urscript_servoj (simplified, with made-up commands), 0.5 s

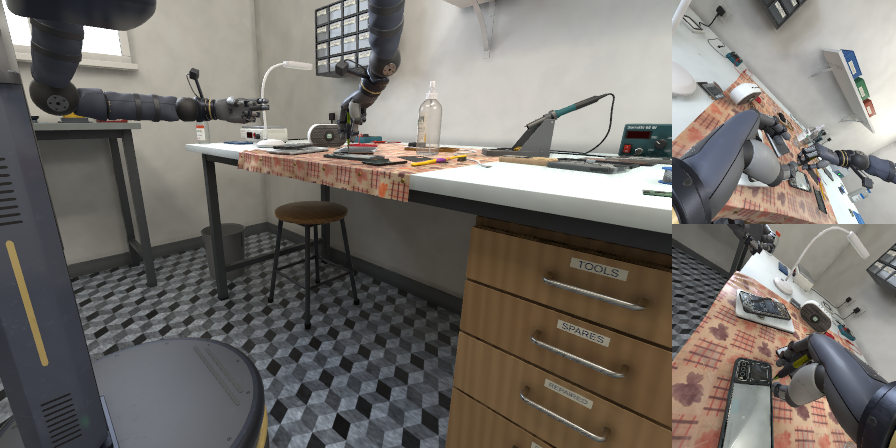R joints 90 15 -136 64 4 27 87, 602 -21 816, 2 15 -99, 25 96 15, 23, tips 15 28 124, 24 66 125, 6 65 125, -10 40 64, -21 39 58. L joints -17 28 6 103 121 -36 -4, 470 231 905, 29 -96 0, -96 -29 0, 35, tips 15 -22 124, 24 -72 125, 6 -72 125, -10 -40 66, -22 -39 59. Torso joints 702. Base. Camera -69 -724 856, 63 72 -29, 75 -66 0
right: servoj([1.5641, 0.2611, -2.3708, 1.1168, 0.0680, 0.4705, 1.5188])
right: rq_move(194)
right: set_thumb([0.015, 0.028, 0.124])
right: set_index([0.024, 0.066, 0.125])
right: set_middle([0.006, 0.065, 0.125])
right: set_ring([-0.010, 0.040, 0.064])
right: set_little([-0.021, 0.039, 0.058])
left: servoj([-0.2904, 0.4812, 0.1120, 1.8022, 2.1130, -0.6229, -0.0617])
left: rq_move(162)
left: set_thumb([0.015, -0.022, 0.124])
left: set_index([0.024, -0.072, 0.125])
left: set_middle([0.006, -0.072, 0.125])
left: set_ring([-0.010, -0.040, 0.066])
left: set_little([-0.022, -0.039, 0.059])
set_torso([0.702])
set_base([0.000, 0.000, 0.0000])

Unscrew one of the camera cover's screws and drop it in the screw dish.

right: servoj([1.5591, 0.3251, -2.2797, 1.5105, 0.3641, -0.4471, 1.6955])
right: rq_move(192)
right: set_ring([-0.010, 0.040, 0.066])
right: set_little([-0.021, 0.039, 0.060])
left: servoj([-0.2866, 0.4843, 0.1077, 1.8026, 2.1097, -0.6179, -0.0556])
left: rq_move(163)
left: set_thumb([0.016, -0.022, 0.124])
left: set_index([0.024, -0.071, 0.125])
left: set_little([-0.021, -0.039, 0.059])
set_torso([0.701])
set_base([0.000, 0.000, 0.0001])
